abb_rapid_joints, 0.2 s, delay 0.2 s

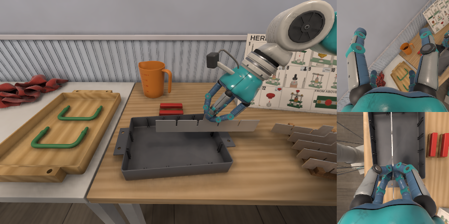R joints 21 58 -36 122 70 -67 114, 370 -220 144, 16 47 -87, 47 -81 -36, 0, tips 0 -6 122, 7 0 122, 0 7 123, -6 0 123. L joints 64 63 -15 135 -108 68 -39, 419 136 588, 69 -67 -29, -65 -74 16, 126, tips 0 73 123, 73 0 123, 0 -73 123, -73 0 123. Torso joints 556. Base. Head -20 38. Camera 157 -30 363, 74 -27 -62, -34 -94 0
T_ROB_R: MoveAbsJ [21.2,58.4,-36.0,121.8,69.9,-66.7,113.8], vmax, fine, tool0;
T_ROB_R: g_MoveTo 0.0;
T_ROB_R: Set_thumb [0.0,-5.7,121.7];
T_ROB_R: Set_index [6.8,0.0,121.7];
T_ROB_R: Set_middle [0.0,6.6,122.6];
T_ROB_R: Set_ring [-6.5,0.0,122.6];
T_ROB_L: MoveAbsJ [63.6,62.8,-14.7,134.8,-108.4,67.7,-39.4], vmax, fine, tool0;
T_ROB_L: g_MoveTo 126.1;
T_ROB_L: Set_thumb [0.0,72.7,123.1];
T_ROB_L: Set_index [72.8,0.0,123.1];
T_ROB_L: Set_middle [0.0,-72.8,123.1];
T_ROB_L: Set_ring [-72.8,0.0,123.1];
Set_torso [556.4];
Set_base [0.0,0.0,0.0];
Set_head [-20.0,38.1];

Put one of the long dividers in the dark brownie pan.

T_ROB_R: MoveAbsJ [28.6,45.6,-43.5,117.1,61.7,-70.2,118.2], vmax, fine, tool0;
T_ROB_R: Set_thumb [0.0,20.3,99.7];
T_ROB_R: Set_index [-28.2,0.0,85.7];
T_ROB_R: Set_middle [0.0,-31.2,82.2];
T_ROB_R: Set_ring [30.3,0.0,82.2];
T_ROB_L: MoveAbsJ [63.7,62.8,-14.8,134.9,-108.5,67.7,-39.3], vmax, fine, tool0;
Set_head [-19.9,38.0];
